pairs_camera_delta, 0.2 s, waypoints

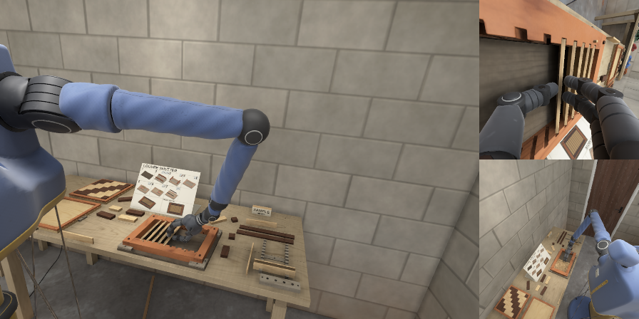R -340 392 1140, -79 52 33, -57 -81 -11, 7, tips 0 -13 175, 15 17 178, -15 17 178. Base. Camera 790, 9 -95 -29

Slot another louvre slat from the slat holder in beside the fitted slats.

position x=+12 y=-22 z=-10 rotation rx=-0.6 ry=-0.5 rz=+0.4 thumb thumb_x=+0 thumb_y=-1 thumb_z=+0 index index_x=+0 index_y=+0 index_z=+0 middle middle_x=+0 middle_y=+0 middle_z=+0 | base forward=+0 left=+0 turn_left=+0.0
